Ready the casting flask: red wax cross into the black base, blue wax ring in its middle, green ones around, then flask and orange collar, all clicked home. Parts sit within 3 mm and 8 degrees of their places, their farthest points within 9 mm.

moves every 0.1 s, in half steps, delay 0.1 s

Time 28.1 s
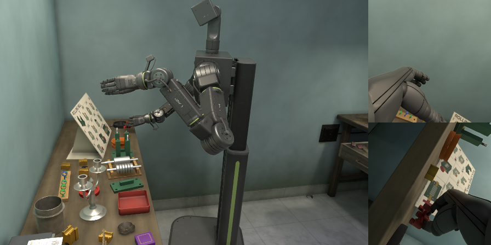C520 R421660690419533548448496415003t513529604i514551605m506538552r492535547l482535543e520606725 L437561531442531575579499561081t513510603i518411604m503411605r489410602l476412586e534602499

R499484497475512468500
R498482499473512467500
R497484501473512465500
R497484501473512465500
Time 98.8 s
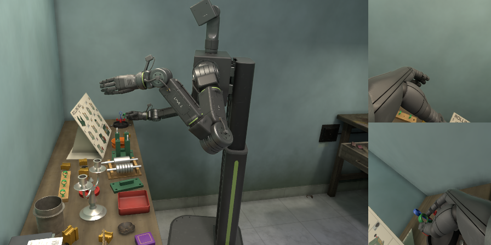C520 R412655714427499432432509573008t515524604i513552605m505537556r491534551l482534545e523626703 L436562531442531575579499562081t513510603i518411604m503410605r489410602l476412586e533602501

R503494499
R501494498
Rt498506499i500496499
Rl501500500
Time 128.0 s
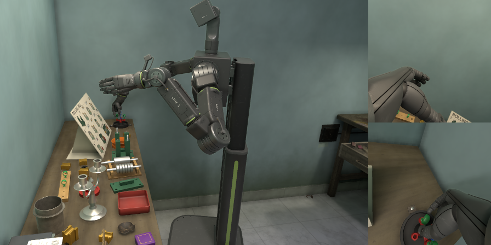C520 R399653713511595470431529566017t513519605i513560606m506536561r492535553l482534548e481578721 L435561534443531576580499560081t513510603i518411604m503410605r489410602l476412586e531602501

R504490500517500511500l500500501
R505484498527498518500m499500501r500499501
R507480494534498523500l501499502e510484513
R508480492534498523500e507486509
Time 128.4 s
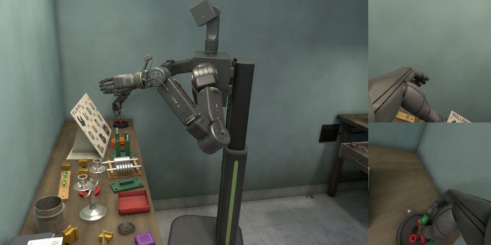C520 R399652713504598482429516569017t512519605i513560606m505536562r492534555l482534549e482577723 L435561534443531576580499560081t513510603i518411604m503410605r489410602l476412586e531602501

R505484493523500518500l500499501
R504492495511500509500
hold
hold
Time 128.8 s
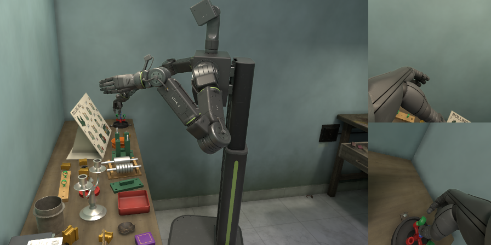C520 R400649712495600495428500569017t512519605i513560606m505536562r492533556l482533550e484575725 L435561534443531576580499560081t513510603i518411604m503410605r489410602l476412586e531602501

hold
R502498501t500503500i500495500
Rt500506500i500493500
R500500500i500493500
Rt500505500i500493500
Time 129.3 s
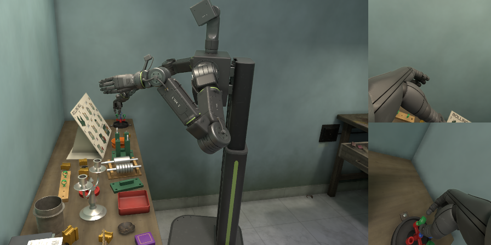C520 R400649712495600495428500569010t513523605i513555606m505536562r492533556l482533550e484575725 L435561534443531576580499560081t513510603i518411604m503410605r489410602l476412586e531602501

Rt500505500i500493500
Rt500505500i501492500
Rt500505500i501492499
Rt500505500
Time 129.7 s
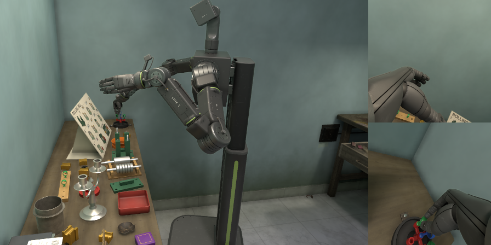C520 R399650712495600495428500569000t513529605i513547606m505536562r492533556l482533550e483575724 L435561534443531576580499560081t513510603i518411604m503410605r489410602l476412586e531602501

Rt500505500
R502504501t500505500
R502510501t500503499i501496499
R503514499t501507497i502491497m501500498r500501498l500500498
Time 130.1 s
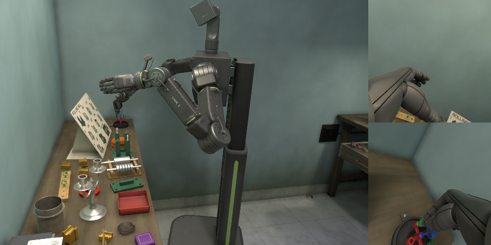C520 R399650712495600495428500569000t513534605i514544606m505536562r492533556l482533550e483575724 L435561534443531576580499560081t513510603i518411604m503410605r489410602l476412586e531602501

R503516499t501507497i502490496m501500497r500500497l501500498
R502522501l501500498
R502526501i501491497m500500497r500500498l501500498
Rm500500497r500500498l500500498
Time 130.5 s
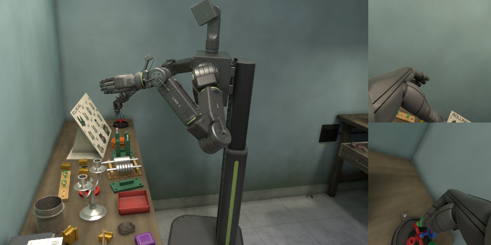C520 R399650712494600495428499570000t513533604i515544606m506536559r492534553l483533548e483576724 L436561534443531576580499560081t513510603i518411604m503410605r489410602l476412586e531602501

hold
Rm500500498r500500498l500501498
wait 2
R502500501t501505499i501493498
R503474499501498498500t500497500i499503500m500500502r500500501l500500501
